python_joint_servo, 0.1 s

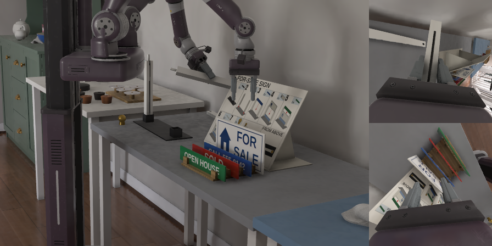R joints 9 22 50 60 0 48 -99, 504 -258 254, 1 0 -100, -100 0 -1, 51. L joints 56 47 18 96 72 48 83, 413 423 207, 58 -41 -70, 18 -77 60, 34. Torso joints 786. Base. Camera 347 -2134 602, -2 97 -23, 100 2 2
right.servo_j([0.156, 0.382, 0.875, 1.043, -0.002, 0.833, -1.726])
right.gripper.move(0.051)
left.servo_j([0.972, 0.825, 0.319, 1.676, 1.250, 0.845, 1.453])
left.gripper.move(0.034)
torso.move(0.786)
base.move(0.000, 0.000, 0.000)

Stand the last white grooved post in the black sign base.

left.servo_j([0.946, 0.749, 0.338, 1.803, 1.356, 0.831, 1.664])
left.gripper.move(0.024)
